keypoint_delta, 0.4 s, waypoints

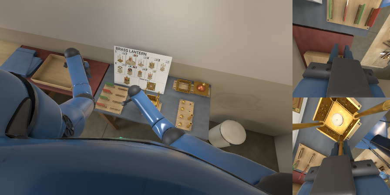R -38 840 358, 11 99 7, 50 1 -86, 17. L -404 763 530, -1 100 0, -26 0 -97, 22. Base. Camera 940, 0 89 45, 100 0 0

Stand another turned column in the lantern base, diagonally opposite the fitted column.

R500500500495501509505501492 L500500500 B500500500
